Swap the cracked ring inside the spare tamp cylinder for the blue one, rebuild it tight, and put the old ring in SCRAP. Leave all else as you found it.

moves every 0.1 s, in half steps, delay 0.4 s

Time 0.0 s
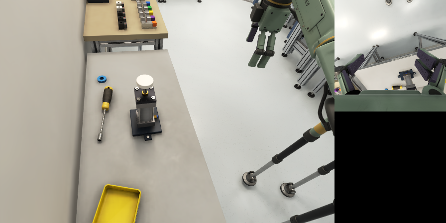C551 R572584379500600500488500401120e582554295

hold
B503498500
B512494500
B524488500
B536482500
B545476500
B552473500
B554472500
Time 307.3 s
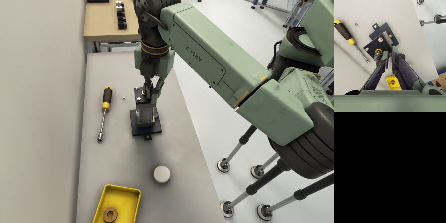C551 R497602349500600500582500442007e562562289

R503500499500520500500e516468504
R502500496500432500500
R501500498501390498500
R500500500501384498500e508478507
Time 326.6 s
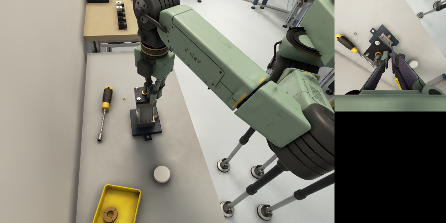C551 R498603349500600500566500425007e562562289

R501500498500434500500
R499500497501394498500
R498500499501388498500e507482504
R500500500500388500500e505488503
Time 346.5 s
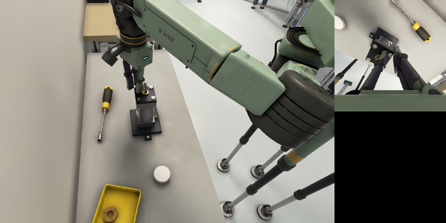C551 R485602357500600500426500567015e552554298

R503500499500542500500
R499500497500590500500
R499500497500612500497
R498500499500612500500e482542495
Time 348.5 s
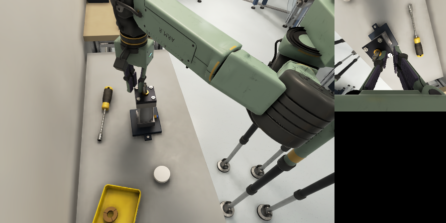C551 R485603357500600500403500525016e552554298

R500500500500544500500
R501500498498594499500e483540489
R499500497500616500500
R499500497500618500500
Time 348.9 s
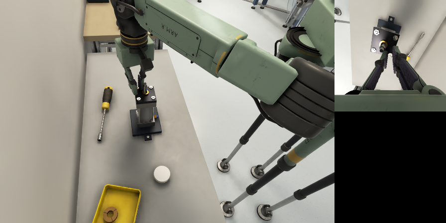C551 R485603357500600500413500451008e555548299

R499500497499616502500
R499500497500616500500
R498500499500620500500e488528498
R498500499500618500500e496510498
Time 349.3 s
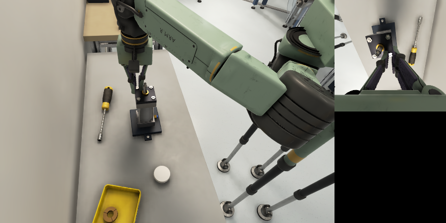C551 R485603357500600500400500507007e552555297

R498500499502620501500
R497500501502604501508e504490502
R497500501500520500500
R499500502499432502500
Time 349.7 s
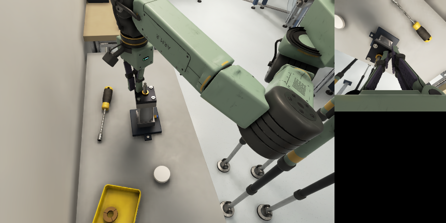C551 R485603357500600500451500587007e549562296

R501500503500390500500
R500500500500382500500
R500500500500380500500e505486503
R501500498500384500500e504494500
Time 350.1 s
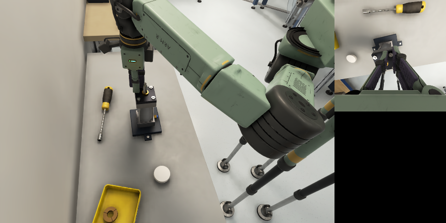C551 R485603357500600500489500599015e551558297

R501500498500384500500e501502498
R503498499500382500500
R502500501501382498500e505488503
R500500500501392498492e501502498
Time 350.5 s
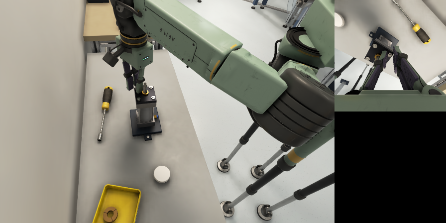C551 R485603357500600500416500554015e553553298

R500500500500428500500
R502500501500478500500
R502500501500544500500
R501500498500594500500
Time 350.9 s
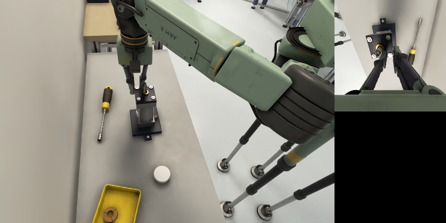C551 R485603357500600500404500471015e553552298

R501500498500616500500e483548489
R499500497500620500497
R499500497500620500500
R499500497501618503500e500510496
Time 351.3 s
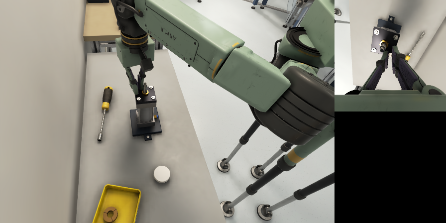C551 R485603357500600500404500473007e552555298

R498500499502618501500
R498500499500618500500e500500500
R498500499499620502500e499498502
R498500499499612502500
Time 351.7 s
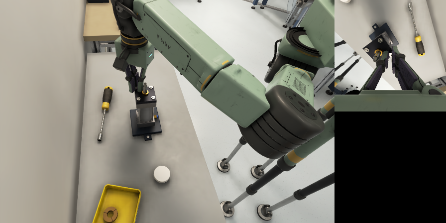C551 R485603357500600500419500558007e550562296

R497500501500566500500
R498500499500522500500
hold
R498500499500500500500
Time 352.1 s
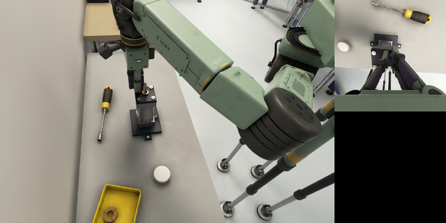C551 R485603357500600500494500600006e549564296

hold
hold
R499500502500450500509
R498500504500400500500
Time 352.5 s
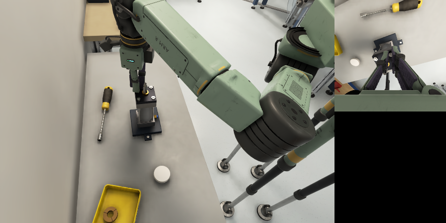C551 R485603357500600500514500599006e548565296

R499500502500380500500
R500500500500382500500
R501500498500380500500
R500500500500382500500e508484502
R500498500500382500500e504492500
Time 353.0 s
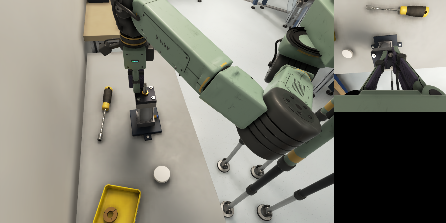C551 R485603357500600500468500595016e550559297

R502500501500382500500e503496499
R503500499500382500500e504494500
R503500499500388500491
R502500501500432500500
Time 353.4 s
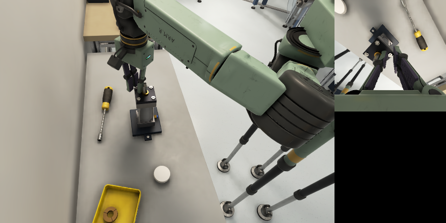C551 R485603357500600500411500545016e552554298

R502500501500482500500
R502500501500544500500
R501500498500594500500
R501500498500616500500e482550488
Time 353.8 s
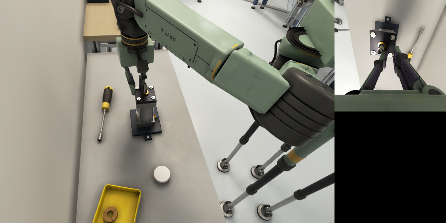C551 R485603357500600500411500455014e554550299

R499500497500620500500
R499500497500616500500
R498500499500618500500
R498500499500616500500e495506502
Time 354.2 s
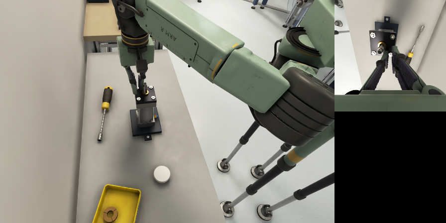C551 R485603357500600500400500495007e552557297

R498500499500620500500
R498500499500620500500e502494501
R497500501502600501508
R499500502502518501500
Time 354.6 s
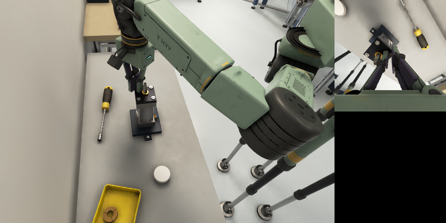C551 R485603357500600500425500566007e549563296

R499500502500432500500
R499500502498392499500
R500500500500384500500
R501500498500380500500
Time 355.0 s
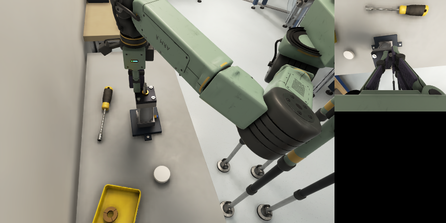C551 R485603357500600501502499600010e549563296

R501500498500382500500e508484502
R500500500500382500500e501502498
R500500500500382500500e499506497
R502500501500380500500
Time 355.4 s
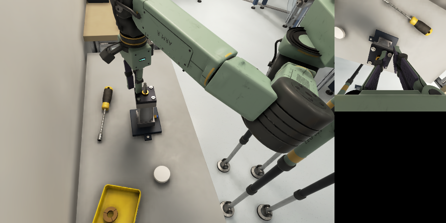C551 R485603357500600500430500572015e552554298

R502500501500390500492
R503498499500432500500
R503500499500480500500
R502500501502544501500
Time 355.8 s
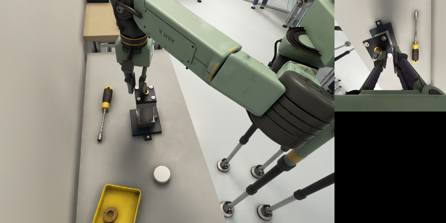C551 R485603357500600500400500490015e553553298

R501500498500594500500e486540488
R501500498500614500500
R499500497500618500500
R499500497500618500497
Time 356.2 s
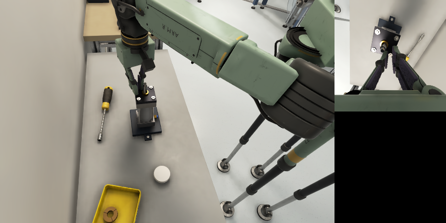C551 R485603357500600500412500452009e555549299

R498500499500620500500
R498500499500616500500e491518500
R498500499499618502500e496508500
R498500499499616502500e498504499
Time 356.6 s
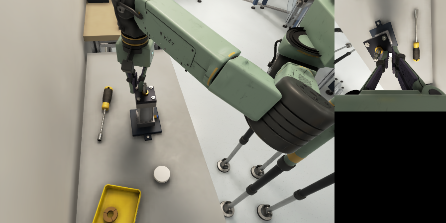C551 R485603357500600500404500528007e551558297

R497500501500602500509e502494501
R497500501500520500500
R499500502500432500500
R502500501500390500500
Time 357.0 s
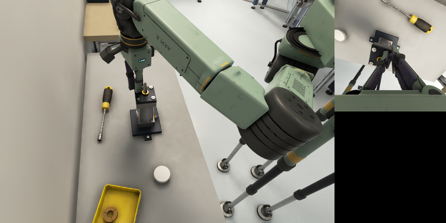C551 R485603357500600500472500596006e549563296

R502500501500382500500
R500500500502384501500e508484502
R500500500502384501500e504494500
R501500498501384498500e499506497
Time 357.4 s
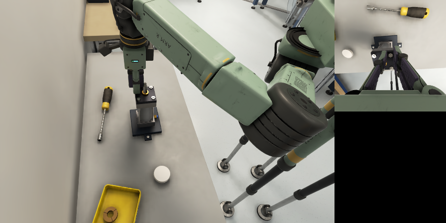C551 R485603357500600500478500598016e550559297

R503500499501384498500e502496501
R502500501500384500500
R502500501500390500491e510474507
R502500501500430500500
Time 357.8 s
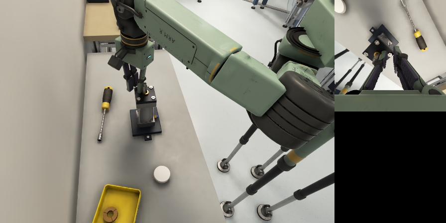C551 R485603357500600500406500534016e552554298

R502500501501480498500
R502500501500544500500e492522493
R501500498500594500500
R501500498500614500500
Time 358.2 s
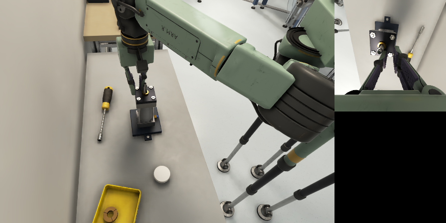C551 R485603357500600500411500455012e554550299

R499500497500616500497
R499500497500618500500
R498500499500620500500
R498500499501618503500e494514499
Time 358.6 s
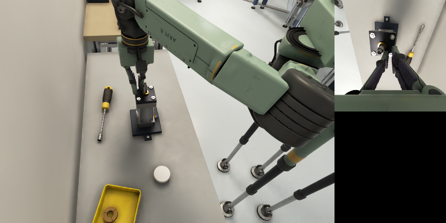C551 R485603357500600500401500485007e553554298

R498500499501618503500
R498500499500618500500e500498500
R497500501500612500500e498494504
R497500501500568500500
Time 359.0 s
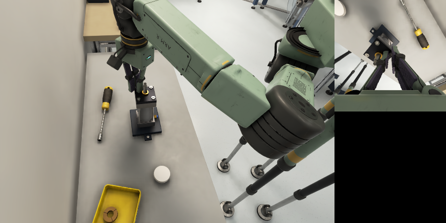C551 R485603357501600500426501567007e549562296

R497500501500524500500
hold
hold
R499500502502450501509
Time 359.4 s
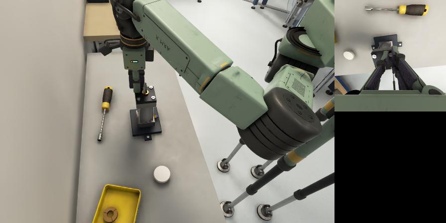C551 R485603357500600500503500600006e549562296

R499500502502400501500
R499500502500382500500
R499500502500380500500
R500500500500380500500e511474506
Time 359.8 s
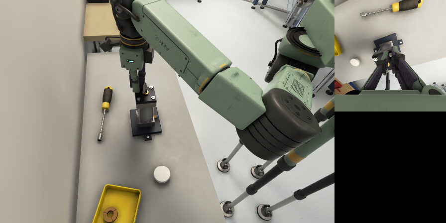C551 R485603357501600500510500599006e549562296

R501500498500380500500e505488503
R501500498500382500500e503498499
R503500499500384500500e501500498
R502500501501382498500
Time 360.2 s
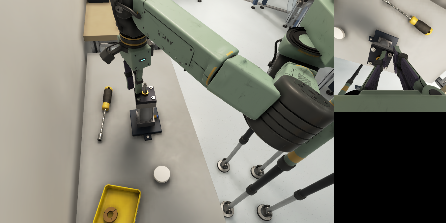C551 R485603357500600500430500572016e552554298

R502500501501390498492
R502500501500428500500
R502500501500480500500
R502500501500544500500e493524492
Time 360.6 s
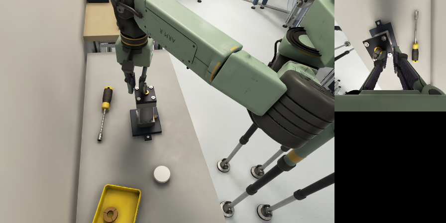C551 R485603357500600500400500491016e553552298

R501500498500594500497
R501500498500616500500
R499500497500618500500
R499500497500618500500
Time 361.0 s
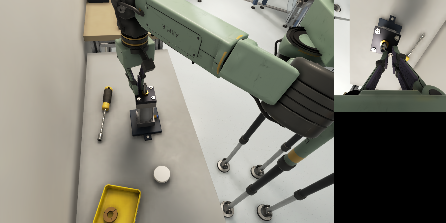C551 R485603357500600500410500456008e554551299

R498500499500618500500
R498500499500618500500
R498500499502620501500e496510498
R498500499502616501500
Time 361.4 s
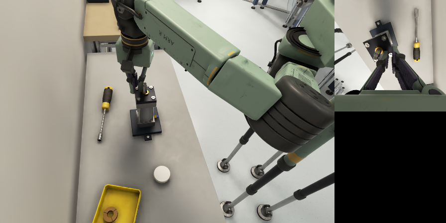C551 R485603357500600500408500539007e551559297

R497500501499600502509e504490502
R499500502500522500500
R499500502500432500500
R500500500500390500500
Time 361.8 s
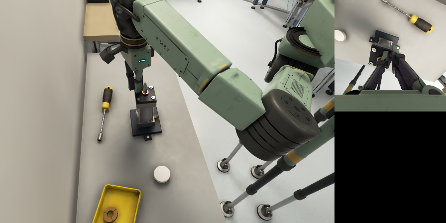C551 R485603357500600500472500596007e549563296

R500500500500382500500
R502500501500380500500e510480503
R502500501500384500500e506490501
R500500500502384501500e502504496
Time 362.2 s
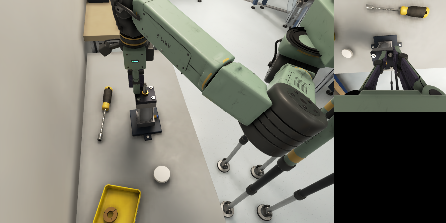C551 R485603357500600500468500595016e551557297

R501500498500384500500
R501502498500382500500e509480505
R502500501500392500491e502496501
R502500501500428500500
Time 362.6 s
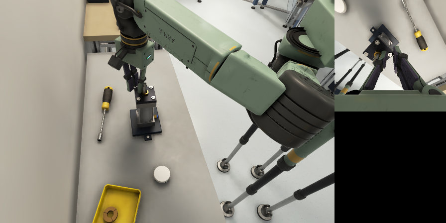C551 R485603357500600500406500534016e553554298

R502502501500480500500
R502500501500544500500e492522493
R501500498500594500500
R501500498500616500500
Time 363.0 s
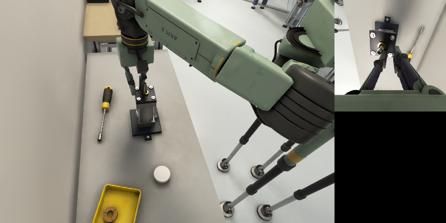C551 R485603357500600500411500455014e554552298

R499500497500618500500
R499500497500618500500
R498500499500618500500e491516500
R498500499500620500500
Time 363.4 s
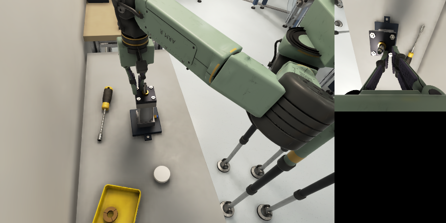C551 R485603357500600500400500494007e551558297

R498500499499618502500e500500500
R498500499499620502500e502496501
R497500501500604500508
R499500502500522500500
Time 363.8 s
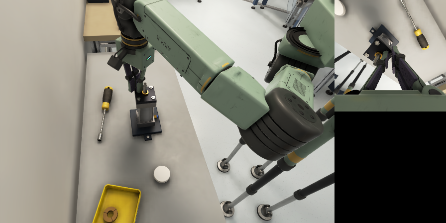C551 R485603357500600500433500574007e549563296

R501500503502434501500
R501500503500394500500
R500502500500386500500
R500502500500384500500
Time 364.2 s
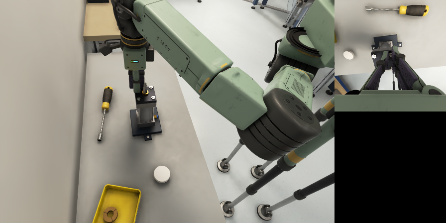C551 R485603357500600500502500600008e549563296

R500502500501386498500e508482502
R499502502500386500500e502494501
R500502500500388500500e504492500
R502502501500386500500e503498499
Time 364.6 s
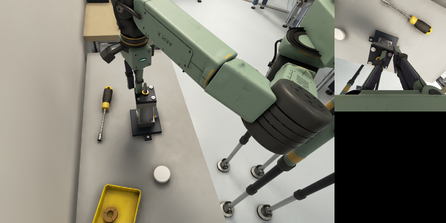C551 R485603357500600500432500574015e552555298

R502502501500392500485
R502502501500432500500
R502500501500478500500
R500500500500524500500
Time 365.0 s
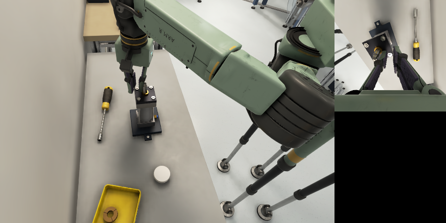C551 R485603357500600500400500508015e552553298

R500500500500560500500
R500500500502574501500e489534492
R500500500502576501500
R500500500500574500500
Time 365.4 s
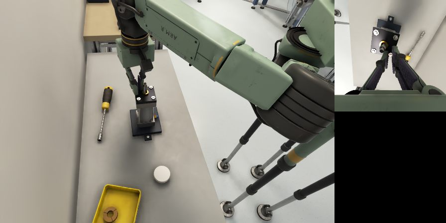C551 R485603357500600500408500460008e553552298

R500500500500572500500
R500500500500574500500
R500500500500572500500
R500500500500556500500
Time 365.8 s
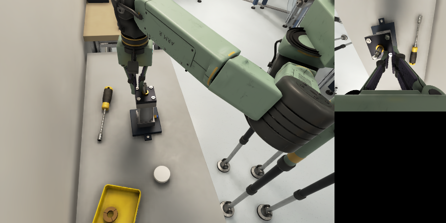C551 R485603357500600500401500512006e551558297

R500500500502538501500
R500500500502520501500
hold
R500500500500502500500
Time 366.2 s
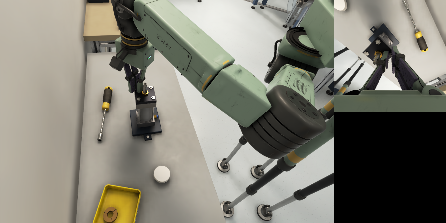C551 R485603357500600500421500562006e549562296

hold
R500500500500506500500
R500500500500538500500e503494499
R500500500500574500500e503496499
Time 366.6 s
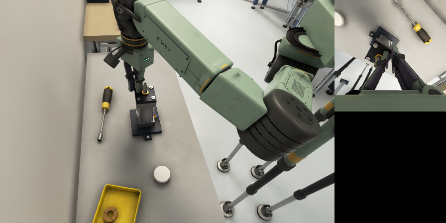C551 R485603357500600500429500571006e549563296

R500500500500590500500
R500500500500590500500e502496501
R500500500500570500500
R500500500500548500500
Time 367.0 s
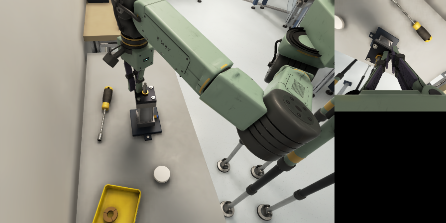C551 R485603357500600500445500583006e549562296

R500500500500526500500
hold
hold
R500500500502526501500
